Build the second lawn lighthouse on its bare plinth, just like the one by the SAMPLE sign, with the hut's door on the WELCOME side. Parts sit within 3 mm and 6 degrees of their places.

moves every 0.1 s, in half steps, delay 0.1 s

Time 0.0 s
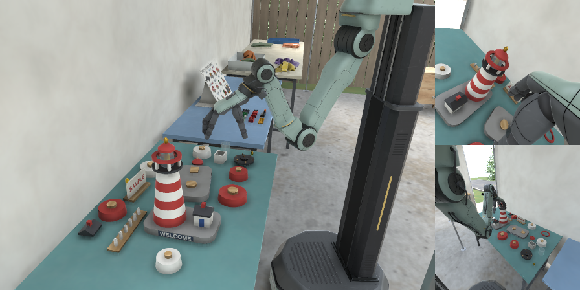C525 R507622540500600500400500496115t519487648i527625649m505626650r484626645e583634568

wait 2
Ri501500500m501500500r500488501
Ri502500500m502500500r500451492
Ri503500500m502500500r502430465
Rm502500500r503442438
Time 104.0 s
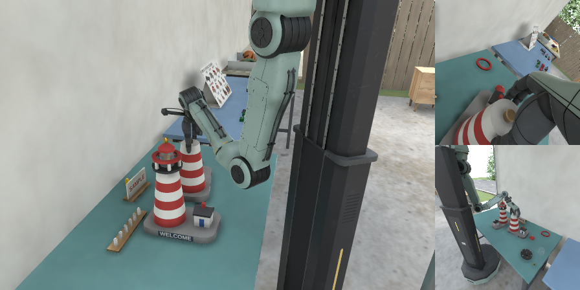C525 R472646570499600500504500600072t520509649i531600650m508601650r487552568e524624479

hold
Rt501511500i500494500m500496500
R500498500t500501500i500499500m500499500
Rt500499500i500501500m500501500
hold
Rt501500500i500501500m500501500
Rt500499500i500501500m500501500
R500500500t500496500i500505500m500504500
Rt500492500i500509500m500508500r500498505
Rt500494500m500508500r500497508
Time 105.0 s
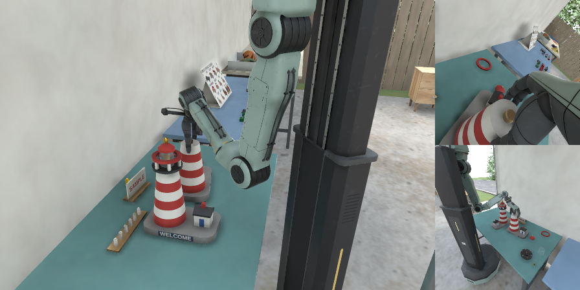C525 R472646570499600500504500600077t520506649i531602650m508603650r487552568e524624479

Rt500501500i500502500m500502500r500497508
R500484500500502500500t500499500i500502500m500503500r500499506
R500460500t500496500i500505500m500505500r500500504
R514452514t500491500i500509500m500509500
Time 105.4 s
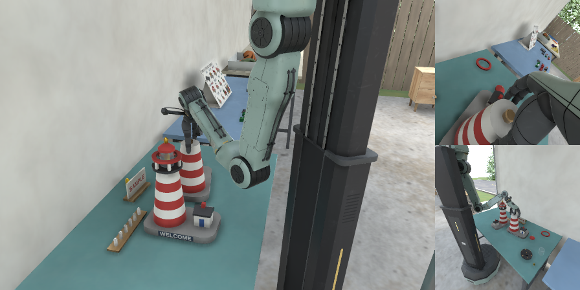C525 R472645570499600500504501600089t520502649i531610650m508610650r487548577e523624479

R534460534500498500500t500491500i499507501m500510500r500500502
R553476555t500491498i499506500m500510499
R566494570500498500500i500505499
R570516575i500505499m500504500
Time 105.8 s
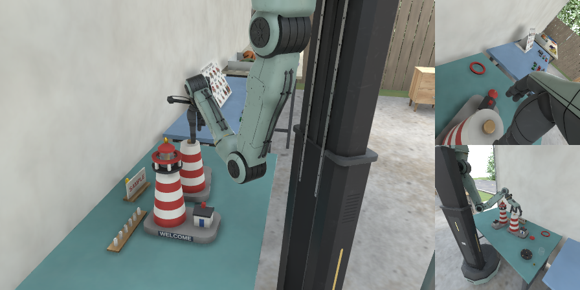C525 R478636577499600500504500600112t520490648i530620651m508622650r487548580e522623485

R567532574t500498500
R563546572
R559556571503498500500
R555562569
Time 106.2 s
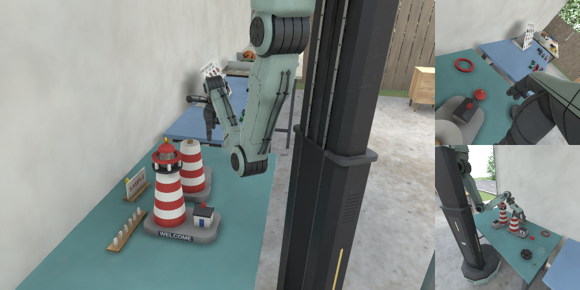C525 R493642594499600499503501600115t520487647i530623650m508626650r487548580e525622492

R553560570
R555558572502502499500
R556558573
R557556572
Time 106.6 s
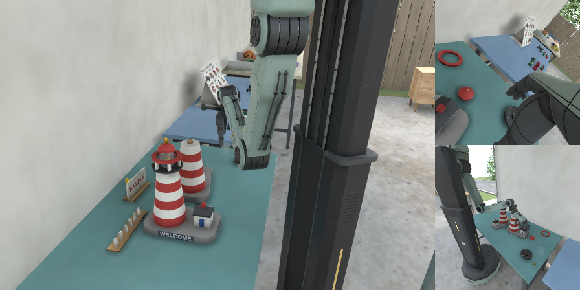C525 R504654608499600499502501600115t520487647i530623650m508626650r487548580e527620499

R559556568
R561558567
R561560564504502499500
R556560558
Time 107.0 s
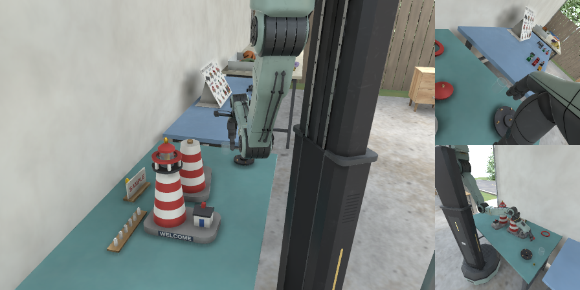C525 R519668625499600499503501600115t520487647i530623650m508626650r487548580e531615510

R549558550502502499500
R543556542
R531554531
R521548519
